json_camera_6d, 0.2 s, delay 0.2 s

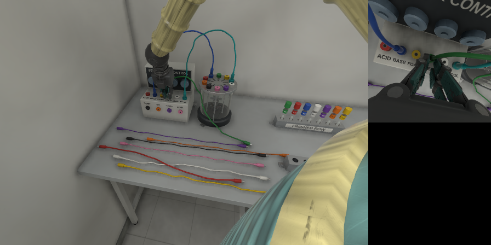R -77 -140 848, 8 45 89, 98 14 -16, 12. Base. Camera 602, -1 -75 -66
{"arm": {"position": [-0.077, -0.140, 0.848], "rotation": [0.196, -0.882, 0.428, 0.977, 0.138, -0.163], "gripper": 0.012}, "base": [0.000, 0.000, 0.000]}

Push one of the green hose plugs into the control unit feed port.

{"arm": {"position": [-0.076, -0.127, 0.858], "rotation": [0.192, -0.867, 0.459, 0.978, 0.133, -0.159], "gripper": 0.006}, "base": [0.000, 0.000, 0.000]}
